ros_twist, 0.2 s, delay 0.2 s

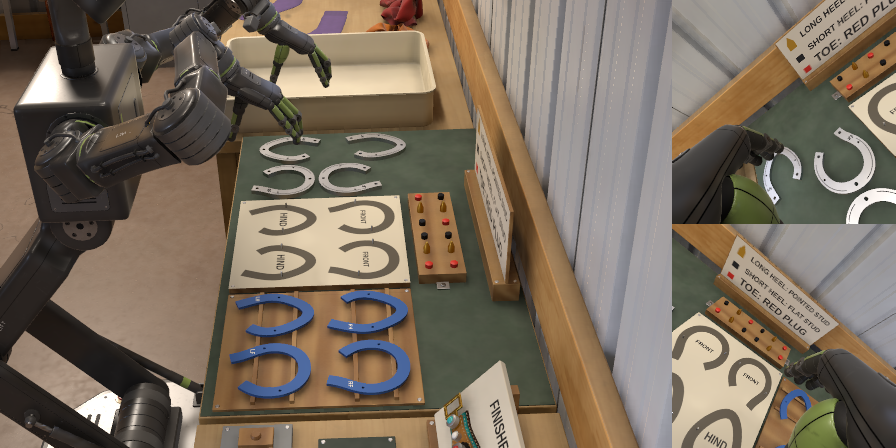R 354 -70 277, 0 0 -100, 100 0 0, 96, tips 15 -12 123, 21 106 124, 4 106 125, -13 107 122, -28 104 102. L 409 289 216, 0 0 -100, -100 0 0, 96, tips 15 12 123, 21 -106 124, 4 -106 125, -13 -107 122, -28 -104 102. Base. Camera 483 -1626 1076, 0 84 -54, 100 -2 -4

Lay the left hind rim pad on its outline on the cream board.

right_twist: {linear: {x: 0.000, y: 0.000, z: 0.000}, angular: {x: 0.00, y: 0.00, z: 0.00}}
right_gripper: {position: 0.096}
right_thumb: {thumb_x: 0.000, thumb_y: 0.000, thumb_z: 0.000}
right_index: {index_x: 0.000, index_y: 0.000, index_z: 0.000}
right_middle: {middle_x: 0.000, middle_y: 0.000, middle_z: 0.000}
right_ring: {ring_x: 0.000, ring_y: 0.000, ring_z: 0.000}
right_little: {little_x: 0.000, little_y: 0.000, little_z: 0.000}
left_twist: {linear: {x: 0.000, y: 0.000, z: 0.000}, angular: {x: 0.00, y: 0.00, z: 0.00}}
left_gripper: {position: 0.093}
left_thumb: {thumb_x: 0.000, thumb_y: 0.000, thumb_z: 0.000}
left_index: {index_x: -0.015, index_y: 0.000, index_z: 0.000}
left_middle: {middle_x: 0.000, middle_y: 0.145, middle_z: -0.020}
left_ring: {ring_x: 0.000, ring_y: 0.090, ring_z: 0.005}
left_little: {little_x: 0.000, little_y: 0.025, little_z: 0.015}
cmd_vel: {linear: {x: 0.000, y: 0.000}, angular: {z: 0.00}}
